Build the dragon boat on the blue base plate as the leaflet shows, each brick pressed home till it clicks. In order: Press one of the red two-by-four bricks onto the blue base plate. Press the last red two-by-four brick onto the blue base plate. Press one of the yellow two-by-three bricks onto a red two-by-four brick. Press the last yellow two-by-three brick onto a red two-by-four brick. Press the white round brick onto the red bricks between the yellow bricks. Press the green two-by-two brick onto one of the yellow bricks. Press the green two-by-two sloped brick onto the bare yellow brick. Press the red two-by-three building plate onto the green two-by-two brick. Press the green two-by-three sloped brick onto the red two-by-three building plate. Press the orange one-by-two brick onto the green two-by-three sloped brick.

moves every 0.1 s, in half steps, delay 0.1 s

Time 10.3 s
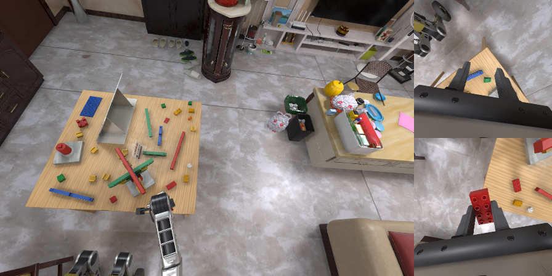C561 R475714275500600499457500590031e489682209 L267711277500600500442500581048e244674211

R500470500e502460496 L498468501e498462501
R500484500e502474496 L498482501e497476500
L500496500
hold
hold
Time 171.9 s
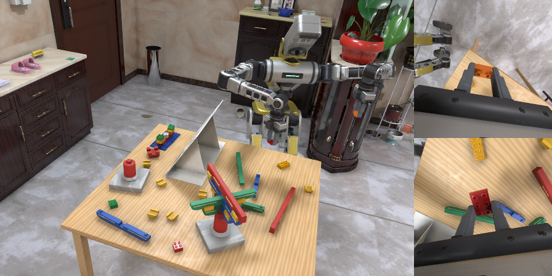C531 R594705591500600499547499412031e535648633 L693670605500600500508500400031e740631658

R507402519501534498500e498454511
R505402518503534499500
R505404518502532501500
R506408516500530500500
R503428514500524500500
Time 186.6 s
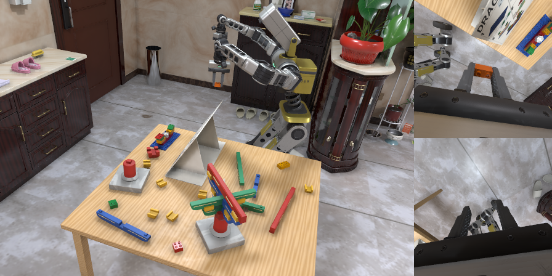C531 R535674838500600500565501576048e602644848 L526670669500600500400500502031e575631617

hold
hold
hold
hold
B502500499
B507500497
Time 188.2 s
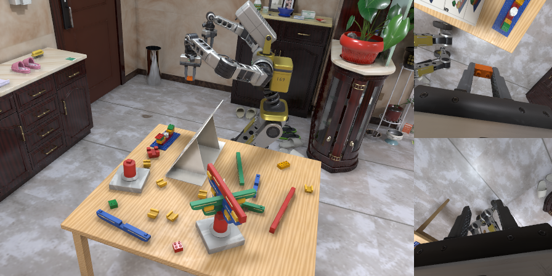C531 R513673854499600500574500567048e581644855 L485670686499600500401500514031e526631630

R500500500 B570498468
B572498468
B573498467
B573498467
B572498467
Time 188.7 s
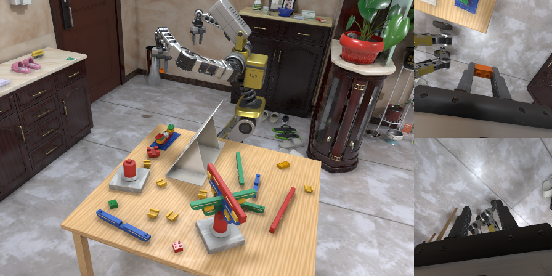C531 R492674872500600500581500558048e560644865 L444670709500600500403500526031e479631648

B571498468
B568498469
B565498470
B561498472
B557499474
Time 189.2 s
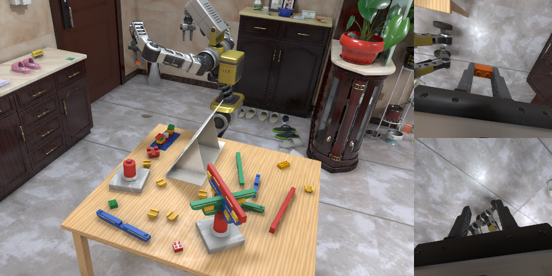C531 R474674892500600500588500548048e540644878 L406670736500600500407500537031e434631671

B551499477
L501500498 B545499479
B539499482
R500500500 B532500486
B525500489
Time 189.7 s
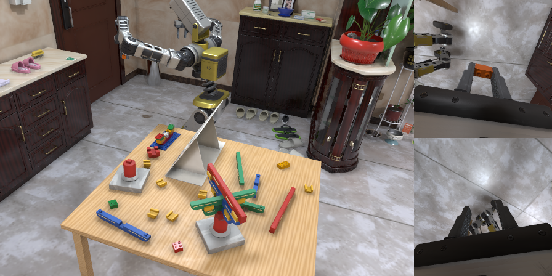C531 R462674909500600500592500540048e526644889 L381670760500600500411500545031e401631694

B517500492
B510500495
B504500500
B503500505
B506500510
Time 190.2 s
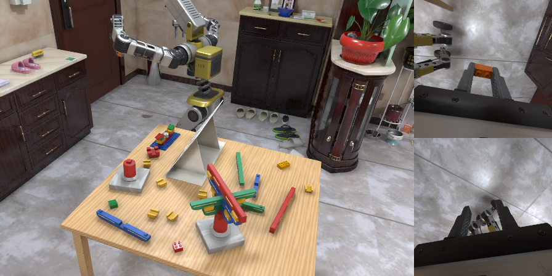C531 R459674913500600500592500538048e523644891 L375670765500600500412500547031e395631698

B511500515
B516500521
R497500501 L498500499 B520501527
B524501532
R497500498 B527501537
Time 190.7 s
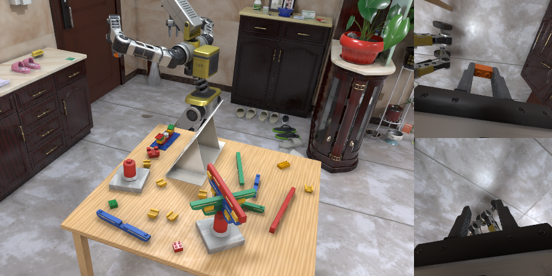C531 R444674913499600500590501544048e509644895 L370670760499600500409500541031e394631694

B531501543
L501502498 B534501548
L499502497 B538502552
B541502556
B544502561
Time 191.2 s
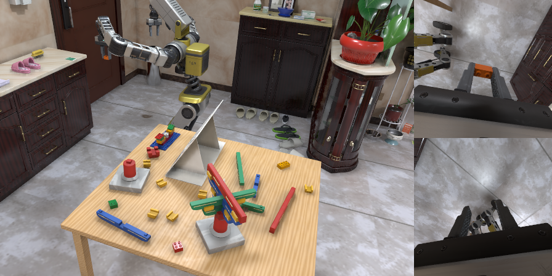C531 R404674909500600500581500558048e472644902 L357670746499600500403499526031e392631684

B546503565
R498500499 B549503569
B551504572
B554504575
B556504577
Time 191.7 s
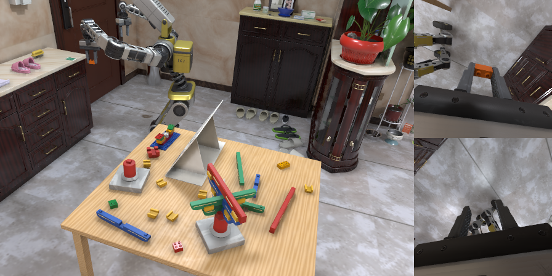C531 R342674888500600500562500578048e403644898 L341670718500600500400500498031e391631667

B558504580
L501500498 B559504583
B560505585
B561505586
B562505587
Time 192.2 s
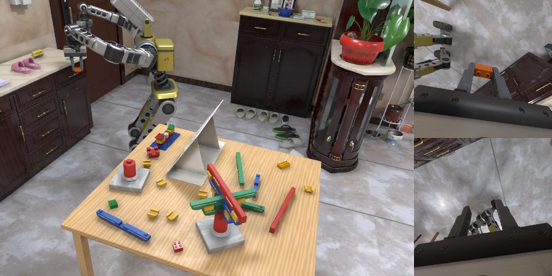C531 R288674851500600500539500592048e349644880 L333670687500600500404500471031e395631653

B563505587
B563505588
B563505588
B563505588
B562505587
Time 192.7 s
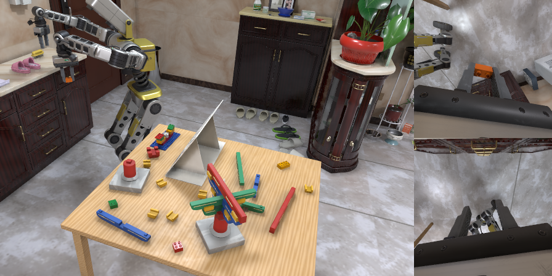C531 R240674790500600500507500600048e288644837 L335670648500600500418500442031e404631636

B561505585
B560504584
B559504582
B558504581
B556504578
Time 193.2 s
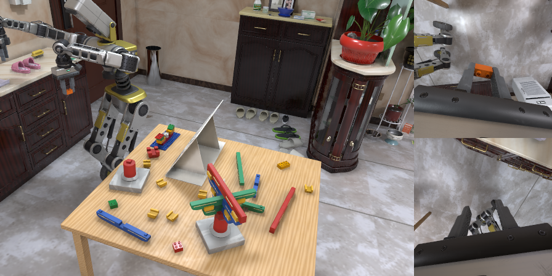C531 R214674718500600500476500597048e245644779 L348670614500600500440500420031e418631624

B554504575
L500500500 B551504571
B549503568
B546502565
B544502561
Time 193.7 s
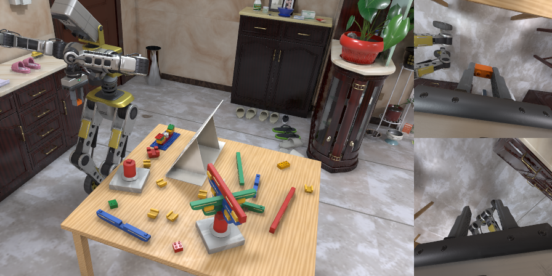C531 R211674653500600500451500587048e224644719 L368670588500600500464500407031e433631617

B541502556
B537502552
B533502547
L499498502 B530501542
R499500502 B527501537
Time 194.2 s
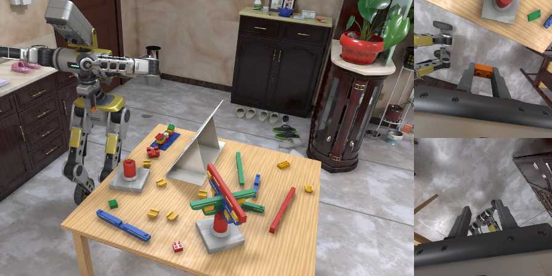C531 R220674604500600500434500575048e220644672 L387670574500600500484500401031e445631615

B523500532
B519500527
R501498503 B515500521
B511501516
R498498503 L498500499 B507500510
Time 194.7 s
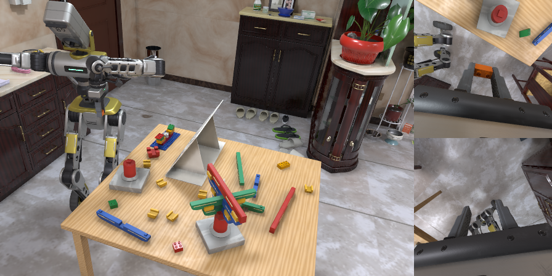C531 R229674579500600500426500567048e221644647 L399670567500600500496500400031e451631614

hold
hold
L499500502
hold
hold
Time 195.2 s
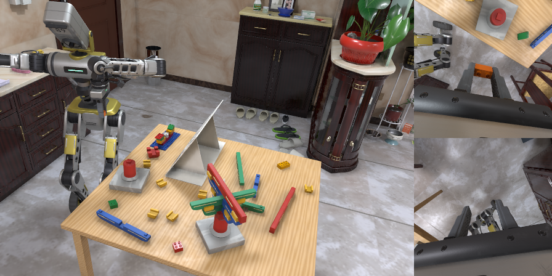C531 R231673576500600500425500566048e222644643 L400670566500600500497500400031e452631614

hold
hold
B500500504
B501500511
B501500520
B502500528
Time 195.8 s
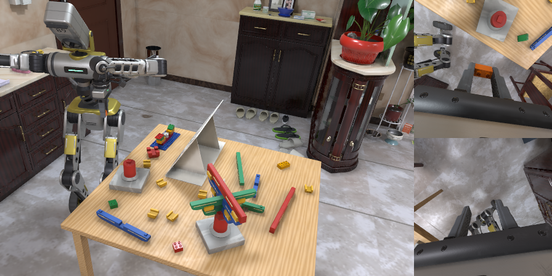C531 R233673573500600500423500564048e222644641 L403670567500600500499500400031e453631616

R501500498 L502500501 B503500536
B504500544
B504500552
R503500499 B504500559
L502500501 B504501565
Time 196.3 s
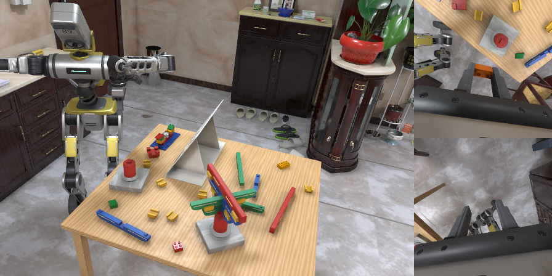C531 R251674555500600500414500551048e229644622 L420670576500600500515500401031e461631630

B505501570
B505500574
B506500578
R500500500 B506500581
L502500501 B506501583
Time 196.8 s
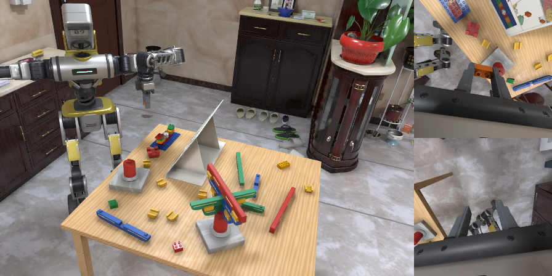C531 R288674531500600500404500526048e248644591 L445670597500600500541500409031e470631659

B506501584
B506501584
B506500583
B506500582
B506500580
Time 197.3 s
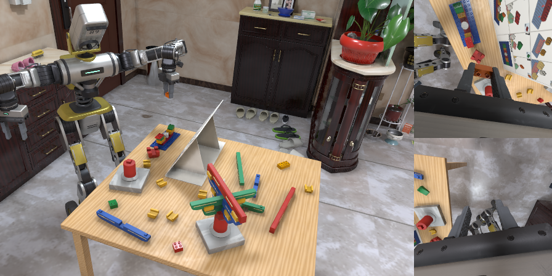C531 R337674517500600500400500496048e281644562 L466670628500600500567500426031e471631695

B505501576
B505501572
B505500567
B505500561
R498500499 L499500497 B504500554
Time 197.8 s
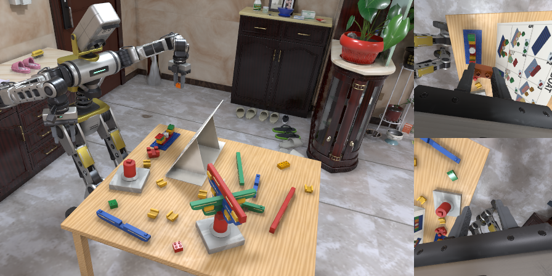C531 R381673518500600500405500469048e316644545 L476670659500600500584500446031e462631725

B503500548
B503500540
R498500499 B502500532
B502500524
R498500499 B501500516
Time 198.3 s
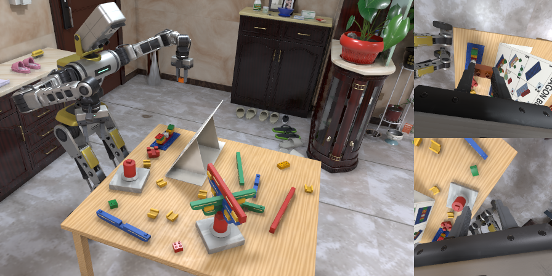C531 R405674523500600500411500455048e339644540 L478670677500600500592500460031e453631742

R497500498 L499500497
hold
hold
hold
hold
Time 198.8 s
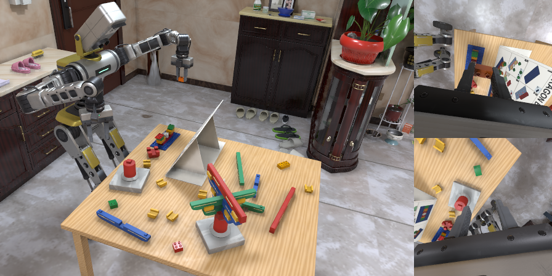C531 R408673524500600500412500453048e342644540 L477670679500600500592500462031e451631744

R502520497
R506544494
R508572491
R512590489500502500500
R512602489
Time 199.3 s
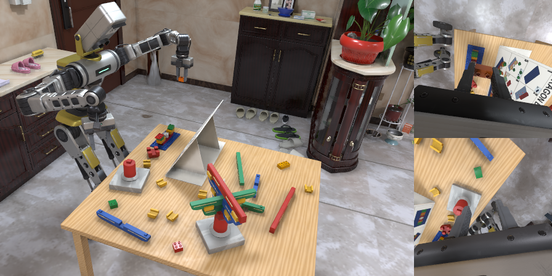C531 R409684522500600500412500453048e341647539 L477670679500600500592500462031e451631744

R513604487
R513604487
R515604488500502500500
R515602488
R513602487
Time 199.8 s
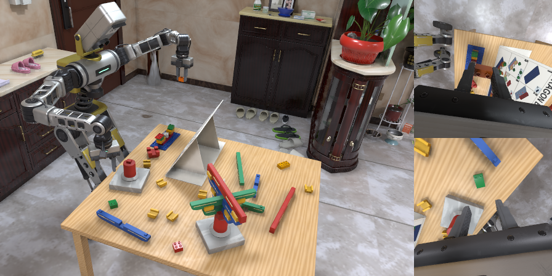C531 R413712519500600500411500455048e343654539 L477670679500600500592500462031e451631744

R513602487e528520502
R512596489498502499500e531522504
R511574491498502499500
R506552494
R505526496
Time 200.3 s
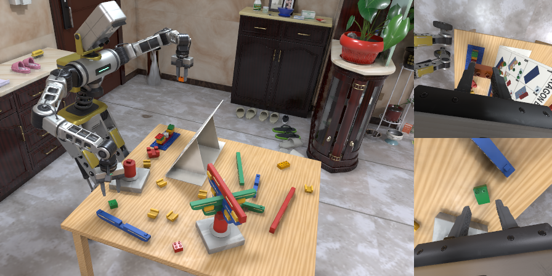C531 R416736516500600500411500455048e350661540 L477670679500600500592500462031e451630745

hold
R500500500
hold
hold
hold
R502512501
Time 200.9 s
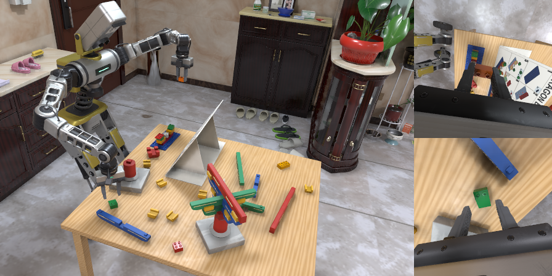C531 R416738516500600500410500455048e352662540 L477670679500600500592500462031e451630745

R502526501
R502540501
R498546499
R500542500
R500532500
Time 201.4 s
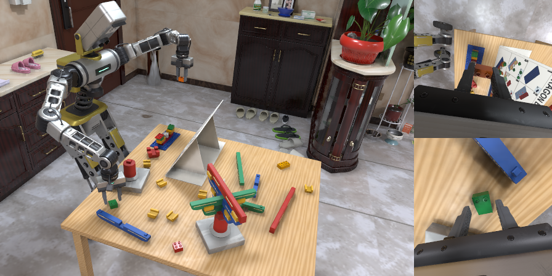C531 R417747516500600500411500455048e354665541 L477670679500600500592500462031e451630745

R500516500
hold
hold
R500500500500500500460
R500500500500500500460
R500500500500500500463
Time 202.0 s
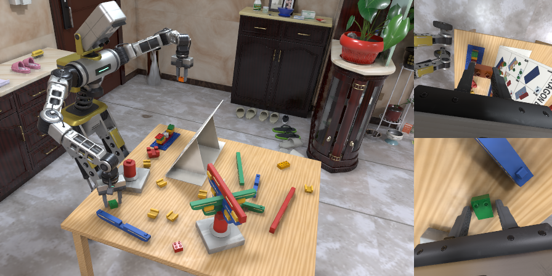C531 R417750516500600500410500455037e355667541 L477670679500600500592500462031e451630745

hold
R500498500
R500484500
R501468498
R501448498
R500438500
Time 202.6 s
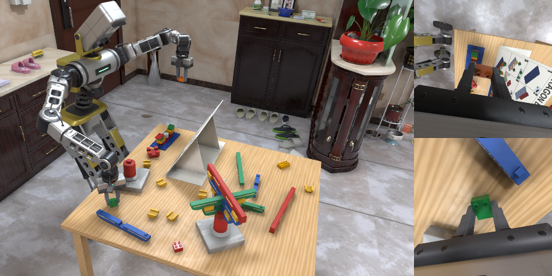C531 R417747516500600500411500455031e354666541 L477670679500600500592500462031e451630745

R500446500
R500462500
R500480500
hold
hold
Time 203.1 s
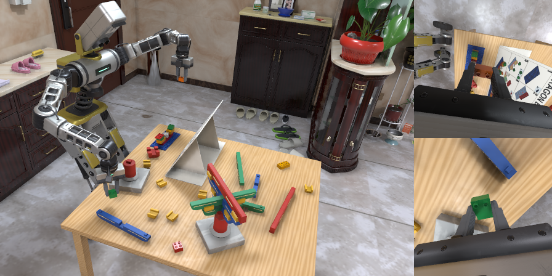C531 R417735516500600500411500455031e351661540 L477670679500600500592500462031e451630745

hold
hold
R502488511500492500500
R506474521500482500500
R509456533500474500500
R513444542500466500500
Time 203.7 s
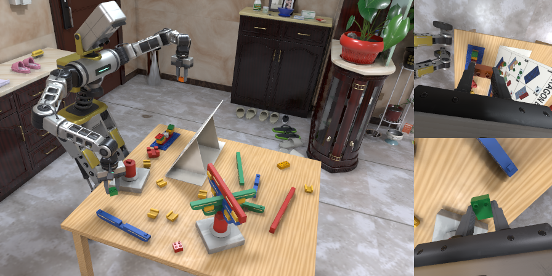C531 R417732518500600500413500450031e351660540 L477670679500600500592500462031e451630745

R514442548502462501500
R514446550502462501500
R515452553500462500500
R516458556500460500500
R517464557502460501500
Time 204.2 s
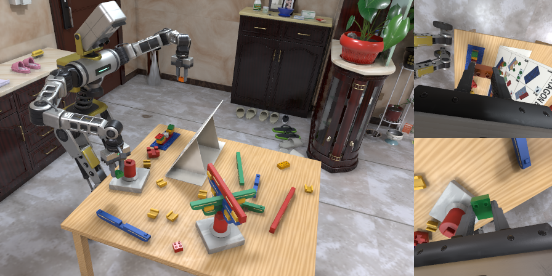C531 R421718531500600500435500424031e350656539 L477670679500600500592500462031e451630745

R518468560502462501500e516484501
R519472561500462500500
R518478563500462500500
R520484564503462499500
R521488567503462499500
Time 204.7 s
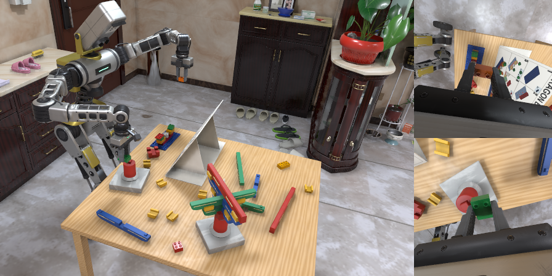C531 R426710547500600500466499406031e354653540 L477670679500600500592500462031e451630745

R521492569500462500500
R521494569500462500500
R521498569500462500500
R521502569500462500500
R522506572501460498500e543496514 Le500502500
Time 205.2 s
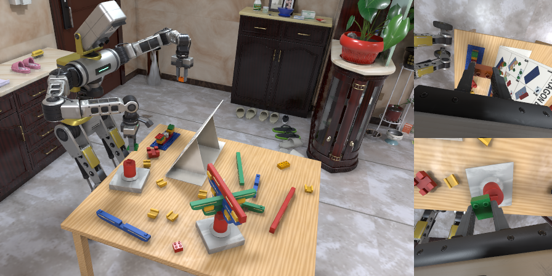C531 R432708565500600500500500400031e363653542 L477670679500600500592500462031e451630745

R522508575503460499500
R524510576500462500500
R524512576500462500500
R523516578501462498500
R522518579501462498500
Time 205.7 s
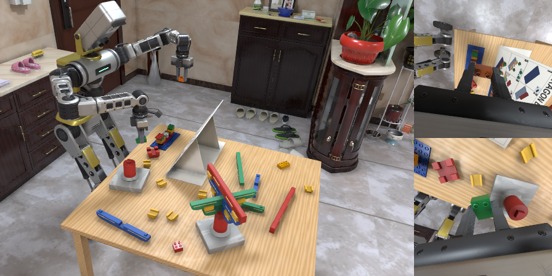C531 R438710586500600500539500408031e379654549 L477670679500600500592500462031e451630745

R522520579500462500500
R524520579500462500500
R526522580500462500500
R525524582501462498500
R522524582501462498500
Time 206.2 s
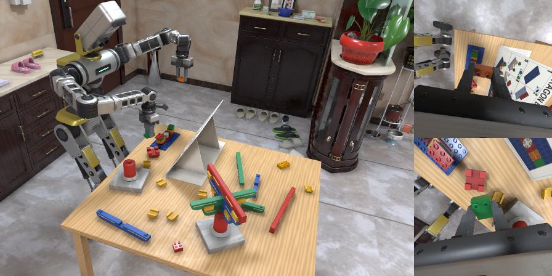C531 R444715606500600500566500425031e391656557 L477670679500600500592500462031e451630745

R522524582501462498500
R523526580500462500500
R521528577500462500500
R518526563501468498500
R512526547501478498500
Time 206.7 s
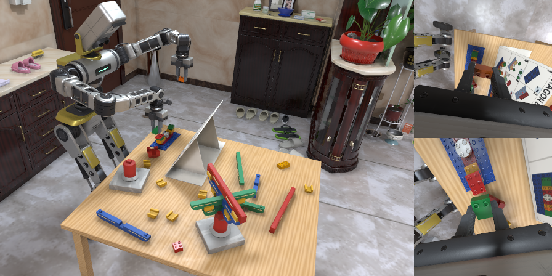C531 R450722627500600500588500453031e403660573 L477670679500600500592500462031e451630745

R508532527500488500500
R504534515
R501524506
hold
hold
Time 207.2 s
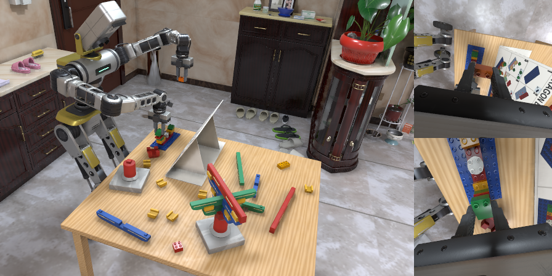C531 R452730634500600500593500463031e407664579 L477670679500600500592500462031e451630745

hold
hold
R501504498
R501508498
R501508498
hold
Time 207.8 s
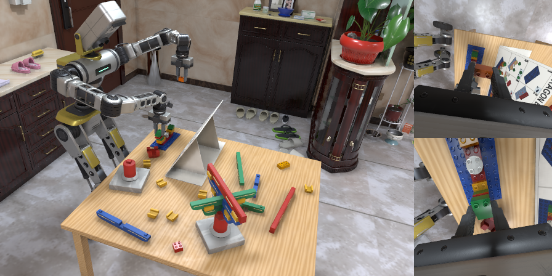C531 R452731634500600500593500463031e407665579 L477670679500600500592500462031e451630745

R502502501
hold
R501502503
R499502502
hold
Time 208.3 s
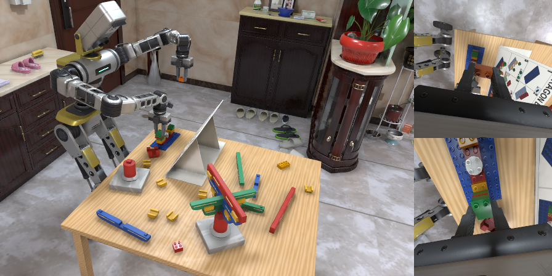C531 R453731634500600500593500463031e407665579 L477670679500600500592500462031e451630745

R499504497503500499500
R500508500
R502516501504500498500
R501522503504500498500
R501526503506500499500
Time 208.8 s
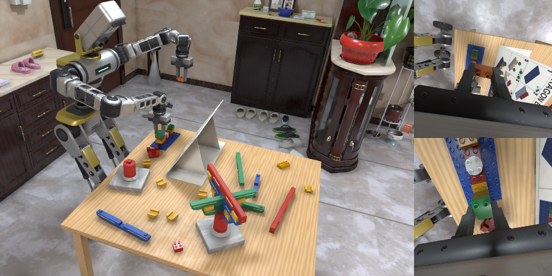C531 R453732634501600502593500463031e406666579 L477670679501600500592499462031e451630745

hold
R501520503
R500510500497500501500
R498500499494500501500
R499500497496500502500
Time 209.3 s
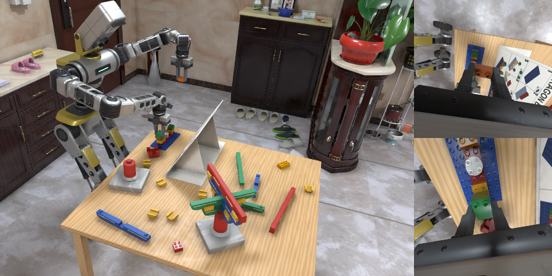C531 R453733634501600502593500463031e406666578 L477670679500600500592500462031e451630745

R499500497
hold
hold
R498500499496500502500
hold
R500500500499500502517
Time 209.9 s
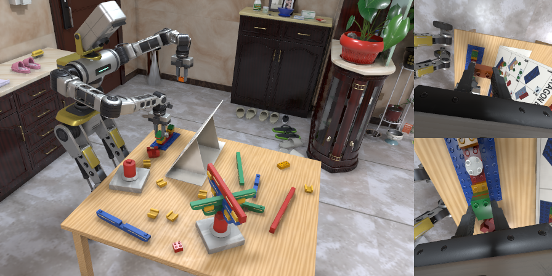C531 R452732634501600501593500463031e406666579 L477670679500600500592500462031e451630745

hold
R500500500500500500500
hold
hold
hold
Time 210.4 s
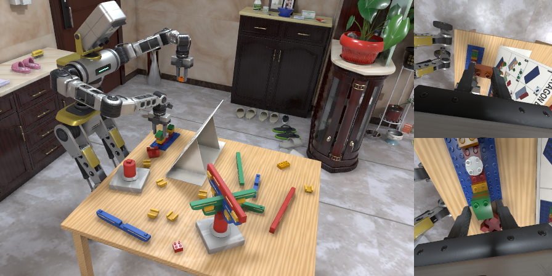C531 R452732634500600501593500463048e407666579 L477670679500600500592500462031e451630745

R497490491500500500496
R493482481499500502488
R491482477
R491488477e492482480
Re494486487
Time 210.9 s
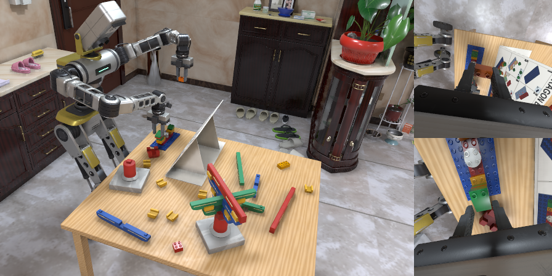C531 R451729631500600500593500463036e405664576 L477670679500600500592500462031e451630745

R499498494
hold
R500498500500500500471
hold
R500500500
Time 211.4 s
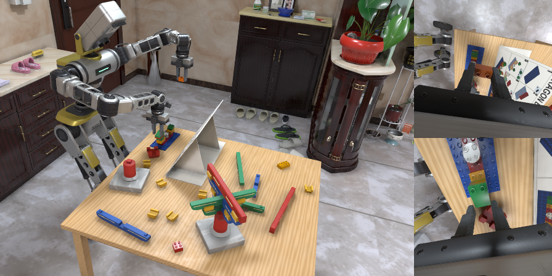C531 R451729629500600500593500463016e405662575 L477670679500600500592500462031e451630745

hold
R500502500
R500506500
R500510500
R500512500
R501512503
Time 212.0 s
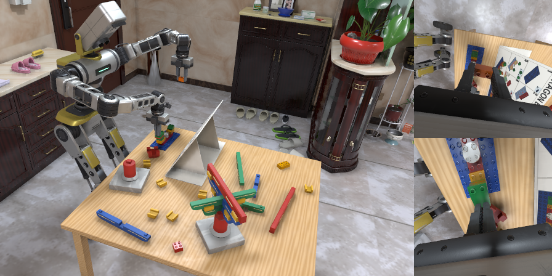C531 R451730629500600500593500463004e405663575 L477670679500600500592500462031e451630745

R501514503
R501518503
hold
R499516502
R500508500
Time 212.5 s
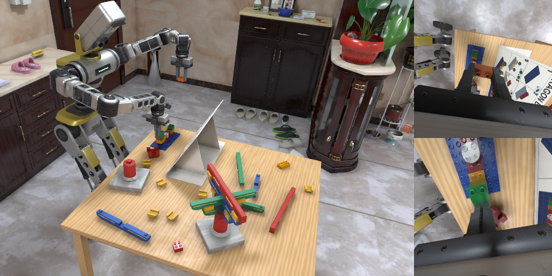C531 R451730629500600500593500463004e405663575 L477670679501600500592499462031e451630745

R498500499500498500516
R498492499
R500488500500500500540
R500490500500502500528
R500496500
